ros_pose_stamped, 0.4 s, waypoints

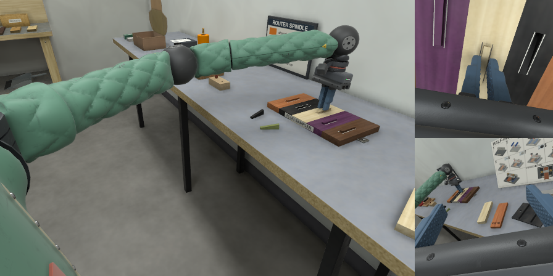R 540 -501 1113, 82 57 -7, 53 -80 -29, 110. L 991 226 863, -10 1 -99, 8 100 0, 11. Base. Camera 203 -282 1245, 46 73 -51, 84 -54 -1
right_pose: {position: {x: 0.5397, y: -0.5015, z: 1.1130}, orientation: {x: -0.724, y: -0.114, z: -0.614, w: 0.294}}
right_gripper: {position: 0.1100}
left_pose: {position: {x: 0.9913, y: 0.2258, z: 0.8632}, orientation: {x: -0.041, y: -0.998, z: -0.002, w: 0.050}}
left_gripper: {position: 0.0105}
base: {forward: 0.0000, left: 0.0000, turn_left: 0.000}

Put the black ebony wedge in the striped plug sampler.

right_pose: {position: {x: 0.5361, y: -0.5013, z: 1.1147}, orientation: {x: -0.723, y: -0.114, z: -0.614, w: 0.294}}
left_pose: {position: {x: 0.9376, y: 0.2641, z: 0.8995}, orientation: {x: -0.022, y: -1.000, z: -0.004, w: 0.010}}
left_gripper: {position: 0.0260}
base: {forward: 0.0000, left: 0.0001, turn_left: 0.001}
